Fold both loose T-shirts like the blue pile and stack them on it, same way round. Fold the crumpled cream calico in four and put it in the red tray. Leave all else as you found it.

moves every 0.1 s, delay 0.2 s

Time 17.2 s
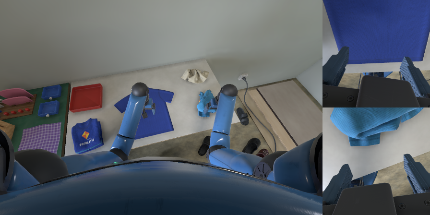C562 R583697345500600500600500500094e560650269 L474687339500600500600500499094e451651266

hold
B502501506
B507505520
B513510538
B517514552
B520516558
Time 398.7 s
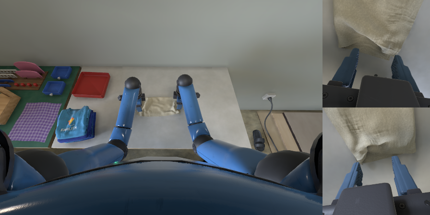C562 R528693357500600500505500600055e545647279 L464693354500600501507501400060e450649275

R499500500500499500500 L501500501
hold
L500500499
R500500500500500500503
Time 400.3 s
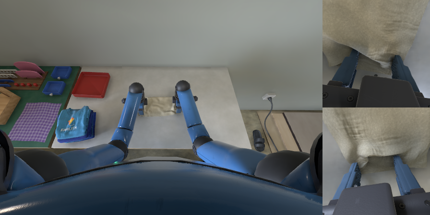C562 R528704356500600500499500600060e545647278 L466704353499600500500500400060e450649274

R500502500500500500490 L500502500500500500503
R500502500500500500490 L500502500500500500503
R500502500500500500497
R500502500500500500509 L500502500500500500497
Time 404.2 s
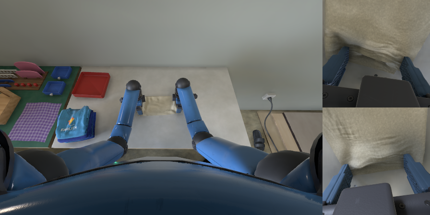C562 R527704361499600500500500600094e545645283 L462704358501600500514500401093e450648279

R500493500500500499500 L498495499500500501500
R500485500500501499496 L498487499500499501497
R500480501501503500500 L499478500501497501500
R501479500501506500490 L499473499502495501492
R505482499501511500500 L499475497503491499500
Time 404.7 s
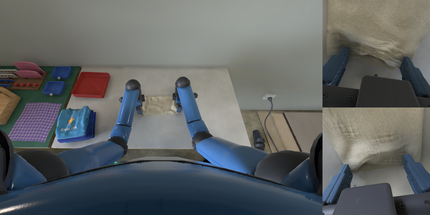C562 R528702360500600500500500600094e544645282 L462703357500600500514500401093e449648278

R508487499501515500483 L498478495504487498494
R511490499502517500500 L498480495505486498500
R515491498502517500492 L498482493505486499494
R518492498501517501500 L497484492505486499500
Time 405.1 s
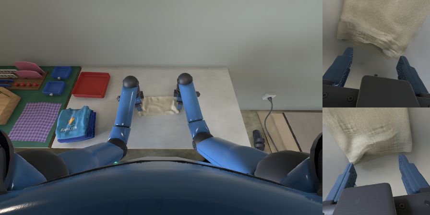C562 R529694361500600501513499599077e545646282 L461692356501600504525504403080e449649276

R519493498501517501493 L497484490505486498494
R521494498502517501500 L497485489505486498500
R522495497502516500492 L497486489505486498495
R521496498501516500500 L497486489506486498500
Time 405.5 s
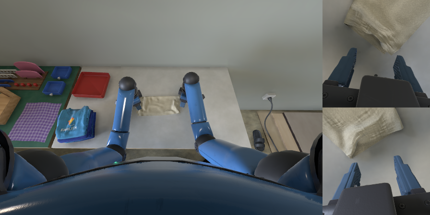C562 R537690360500600504541496591061e548647280 L460683352501599513548511413067e448650269

R520497499501517501495 L497487489506487498495
R519498498501517502500 L497487489505487498500
R518498498500516502496 L497487489505487497497
R518498498499516503500 L497488489505488496500
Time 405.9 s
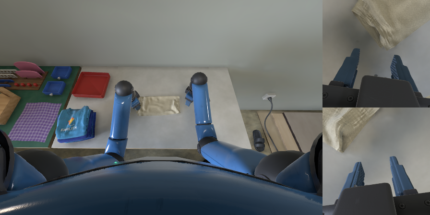C562 R546688359500600506563495577048e551648277 L459677347501597522566517426057e447652262

R517499499499516504496 L497488488504488496497
R517499499498516505500 L497488487504488495500
R518499498498516505496 L496488486505488495497
R519498498498516504500 L496488486505488495500
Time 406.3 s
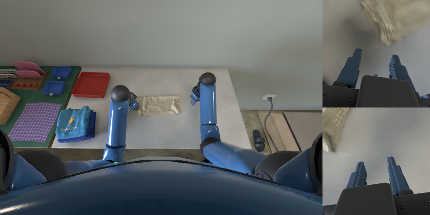C562 R554687358497600506581499559040e554648277 L457671342501596530579517442051e446653255

R518498498499516504496 L496489485505488496496
R518499499499516504500 L496490485505488496500
R519499499499516505496 L496490484505488495497
R519499500498517505500 L496490484505488495500
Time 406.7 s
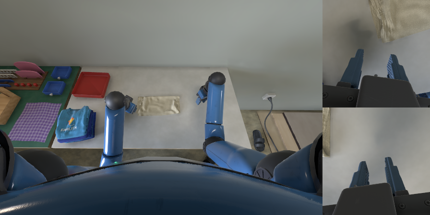C562 R562687357491599505592507538032e557648278 L456666336502593537590515459044e445653247

R518499500498516504500 L496491484505489496500
R515499499499512503500 L497493487504491497500
R511500499499509502500 L497495490502493497500
R505500500500505501500 L498497495
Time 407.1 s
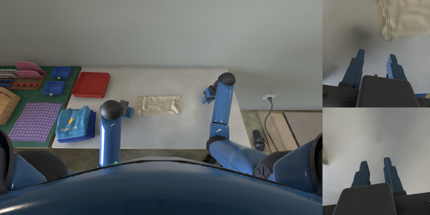C562 R570686357485599505598514516028e561647279 L454662330501590544596511475041e443653237

R501500500
R500500500500500500500
hold
L500500500501500500500 B500501500
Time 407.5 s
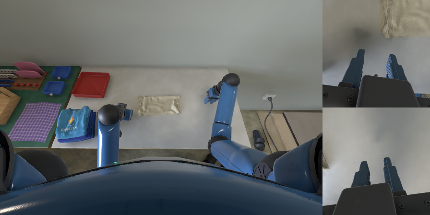C562 R573686357483598507599517505028e562647278 L453660326500589546598509483041e443652233

B500507500
B500519499
B500532499
B500542499
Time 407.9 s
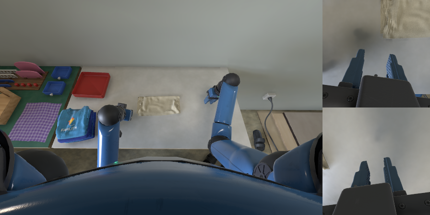C562 R573687357483598506598517505028e561647278 L453660326500588547598509483041e442652233

B500549499
B500552499
B500551499
B500545499
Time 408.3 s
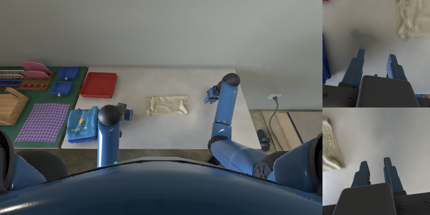C562 R573686357483598506598517505028e562647278 L453661326500588547598509483041e442652233

B500536498
B500525499
B500513500
hold
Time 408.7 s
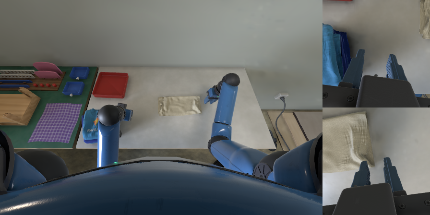C562 R574686357483598506599516505028e561647278 L453661326500588547598508483041e442652233

hold
hold
hold
hold
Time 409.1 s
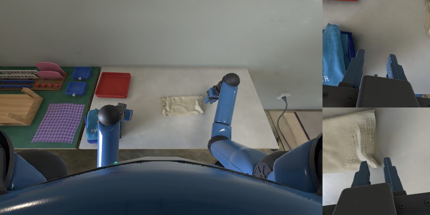C562 R574686357483598506599516505028e563647278 L453661326500588547598508483041e443652233

B500500500
R497502501500500499500
R497506503499501499497
R495509504499501498500
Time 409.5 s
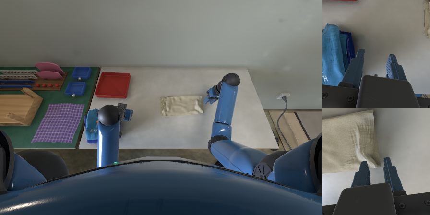C562 R574686357483598506599516505028e563647278 L453661326500588547598509483041e443652233

R493511505499501497500
R492512504498502496500
R492512504498502496500
R493512504498502496500
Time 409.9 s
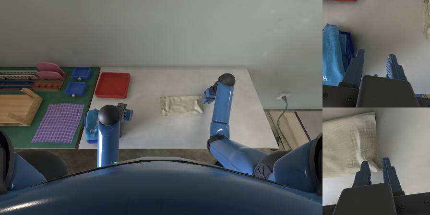C562 R571690359486599505599514503025e560647279 L453661326500588547598509483041e442652233

R495513503499501496500
R496514502499501497500
R496514501498501498500
R496514501498500498500
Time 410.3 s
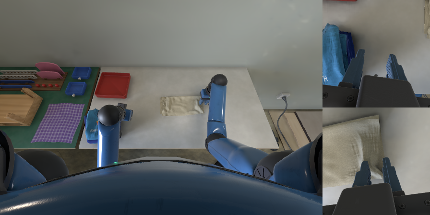C562 R568696360493600502600507500025e559646281 L453661326500588547598509483041e443652233

R498514501499500498500
R500512500
R500508499
R500504499
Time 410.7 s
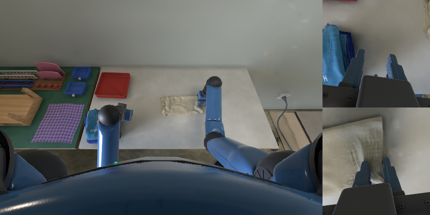C562 R567702361496600500600504499025e558646282 L453661326500588547598509483041e443652233

hold
hold
hold
R499503499500500500494
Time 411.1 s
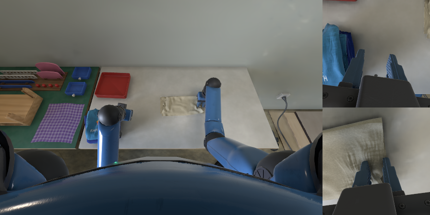C562 R567704361496600500600504499025e558646282 L453661327500588547598509483041e443652233

R498504499500500500490
R498504499500500501490
R497504499499500501490
R497504499499500500496
R496504499499500500492
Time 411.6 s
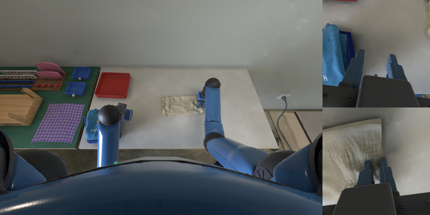C562 R567704361496600501600504499015e558646282 L453661327500588547598509483041e443652233

hold
R497504499
R497504499
R497504499
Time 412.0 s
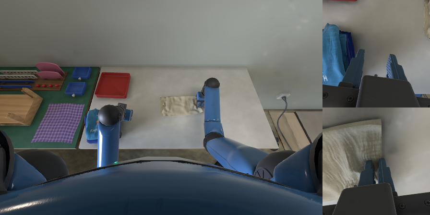C562 R566704361497600501600503499008e557646282 L453661327500588547598509483041e443652233

R497504499
R497504499
hold
hold
